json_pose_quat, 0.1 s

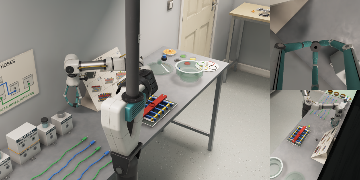R 601 -410 88, 0 0 -100, -26 97 0, 24, tips 0 -16 199, 16 10 201, -16 10 200. Base. Camera -623 1077 1298, 41 -76 -51, -88 -48 0
{"arm": {"position": [0.601, -0.410, 0.088], "rotation": [0.002, -0.130, 0.992, -0.002], "gripper": 0.024, "thumb": [0.000, -0.016, 0.199], "index": [0.016, 0.010, 0.201], "middle": [-0.016, 0.010, 0.200]}, "base": [0.000, 0.000, 0.000]}

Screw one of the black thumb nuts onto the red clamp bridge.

{"arm": {"position": [0.541, -0.385, 0.112], "rotation": [0.001, -0.130, 0.991, -0.001], "gripper": 0.009, "thumb": [0.000, -0.002, 0.195], "index": [-0.002, -0.001, 0.194], "middle": [0.001, -0.002, 0.194]}}
